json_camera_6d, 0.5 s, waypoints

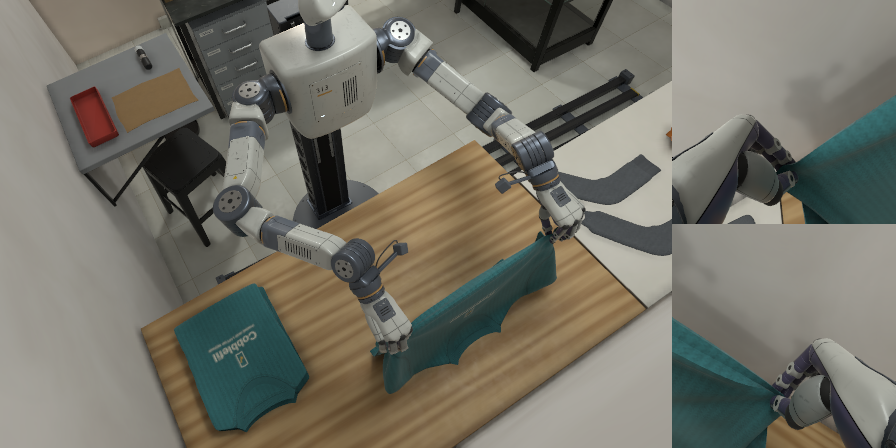R 141 253 1017, 22 66 72, 48 57 -67, 2, tips 15 30 124, 21 47 124, 5 47 125, -12 47 122, -28 49 110. L 517 33 1101, 23 66 72, -48 -56 67, 0, tips 16 -31 123, 21 -46 124, 5 -44 124, -12 -46 122, -28 -49 110. Base. Camera 1322, -9 -49 -87
{"right": {"position": [0.141, 0.253, 1.017], "rotation": [0.846, -0.497, 0.192, 0.484, 0.567, -0.667], "gripper": 0.002, "thumb": [0.015, 0.030, 0.124], "index": [0.021, 0.047, 0.124], "middle": [0.005, 0.047, 0.125], "ring": [-0.012, 0.047, 0.122], "little": [-0.028, 0.049, 0.110]}, "left": {"position": [0.517, 0.033, 1.101], "rotation": [-0.847, 0.496, -0.191, -0.481, -0.563, 0.672], "gripper": 0.000, "thumb": [0.016, -0.031, 0.123], "index": [0.021, -0.046, 0.124], "middle": [0.005, -0.044, 0.124], "ring": [-0.012, -0.046, 0.122], "little": [-0.028, -0.049, 0.110]}, "base": [0.000, 0.000, 0.000]}

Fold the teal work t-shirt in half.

{"right": {"position": [0.158, 0.255, 0.950], "rotation": [0.846, -0.495, 0.197, 0.466, 0.509, -0.724], "gripper": 0.000, "thumb": [0.020, 0.069, 0.105], "index": [0.018, 0.026, 0.113], "middle": [0.005, 0.035, 0.119], "ring": [-0.012, 0.047, 0.122], "little": [-0.028, 0.049, 0.110]}, "left": {"position": [0.534, 0.036, 1.035], "rotation": [-0.847, 0.496, -0.189, -0.460, -0.508, 0.729], "gripper": 0.000, "thumb": [0.021, -0.069, 0.104], "index": [0.018, -0.026, 0.113], "middle": [0.005, -0.035, 0.119], "ring": [-0.012, -0.046, 0.122], "little": [-0.028, -0.050, 0.109]}, "base": [0.000, 0.000, 0.000]}
